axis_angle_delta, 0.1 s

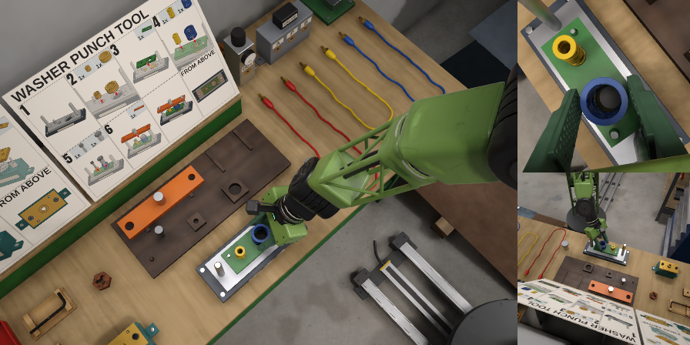R 924 64 72, 38 32 -87, 65 -76 0, 47. Camera 817 308 1118, 15 -34 -93, -92 -39 0

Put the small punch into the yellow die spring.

position: 0.0 0.0 0.5; rotation: -0.80 -0.11 0.59 0.1; gripper: 5.6
